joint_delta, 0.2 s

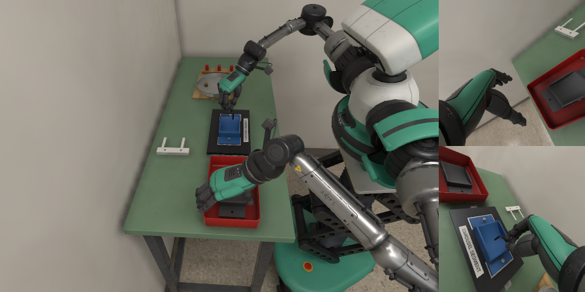R joints 130 74 -120 126 85 -44 18, 476 -176 106, 6 5 -100, 79 61 8, 0, tips 16 39 124, 24 55 126, 7 53 125, -10 43 56, -22 41 51. L joints 93 83 -67 129 73 -78 46, 464 279 169, 0 0 -100, -100 1 0, 96, tips 15 10 124, 21 -102 125, 4 -104 125, -12 -104 121, -28 -102 104. Torso joints 211. Base. Camera 448 622 695, 6 -70 -71, -100 -7 -2

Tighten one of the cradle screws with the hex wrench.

R464468547556289387859500t500516494i498492497m499492495r500500500l500500500 L501499501499501499499500t500501500i500499500m500501500r500500500l500498500 T499 B500500500
